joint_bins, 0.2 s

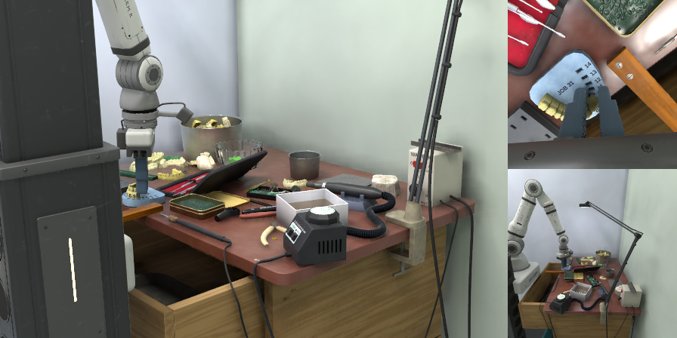R joints 69 19 140 5 22 -131, 186 -306 41, 2 3 -100, -85 53 0, 11. Torso joints 421. Base. Camera -1097 339 469, 78 -56 -27, -58 -81 -2

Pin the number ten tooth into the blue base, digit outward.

128 130 128 128 127 128 1 128 128 128 128
